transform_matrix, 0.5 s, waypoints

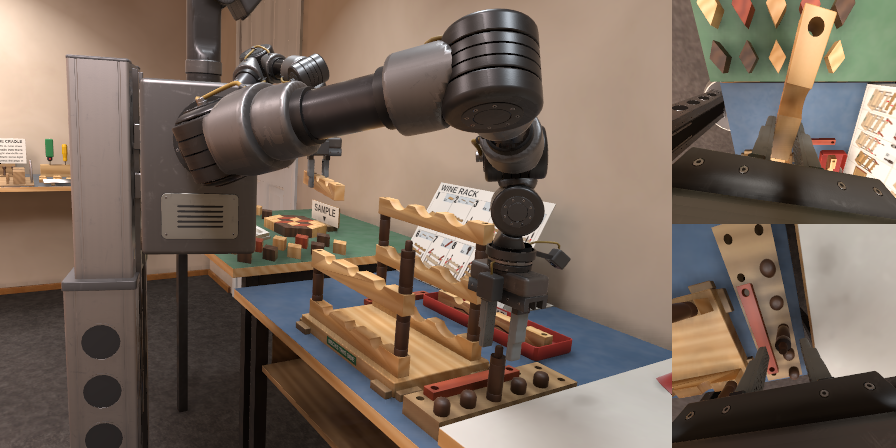R 482 -356 118, -1 0 -100, 27 -96 0, 44. L 346 363 271, 0 0 -100, 100 5 0, 24. Base. Camera 44 -1050 439, 24 95 -19, 97 -24 5
right matrix: 0.962 0.275 -0.009 0.482 0.275 -0.962 0.002 -0.356 -0.008 -0.004 -1.000 0.118; gripper: 0.044
left matrix: -0.046 0.999 0.004 0.346 0.999 0.046 0.002 0.363 0.002 0.004 -1.000 0.271; gripper: 0.024
base: 0.000 0.000 0.000

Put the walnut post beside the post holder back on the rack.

right matrix: 0.962 0.275 0.004 0.482 0.275 -0.962 0.002 -0.356 0.004 -0.001 -1.000 0.064; gripper: 0.004
left matrix: -0.275 0.961 0.000 0.334 0.961 0.275 0.002 0.372 0.002 0.000 -1.000 0.307; gripper: 0.000
